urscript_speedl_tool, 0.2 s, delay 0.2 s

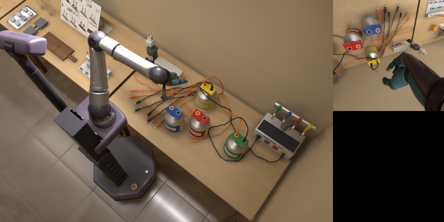R 37 1313 781, 85 46 25, -53 78 33, 11, tips 15 28 124, 15 66 126, 7 43 74, -10 40 66, -22 39 59. Base. Camera 2588, -3 91 42, 100 4 0

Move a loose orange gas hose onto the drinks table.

speedl(in_tool([0.000, 0.000, 0.000, 0.00, 0.00, 0.00]), a=5)
rq_move(88)
set_thumb([-0.001, -0.111, -0.012])
set_index([0.005, 0.103, -0.014])
set_middle([0.000, 0.000, 0.000])
set_ring([0.000, 0.000, 0.000])
set_little([0.000, 0.000, 0.000])
set_base([0.000, 0.000, 0.00])
